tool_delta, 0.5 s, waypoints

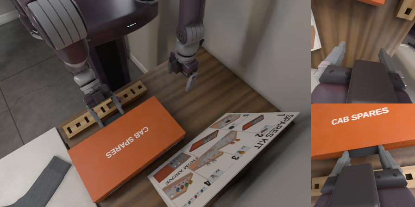R -169 638 286, 45 68 -58, -79 1 -61, 80. L 98 578 425, -1 100 -1, -62 0 78, 94. Base. Camera 710, 0 88 48, 100 0 0

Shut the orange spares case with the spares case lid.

R502500498500500500495 L500500499 B500500500
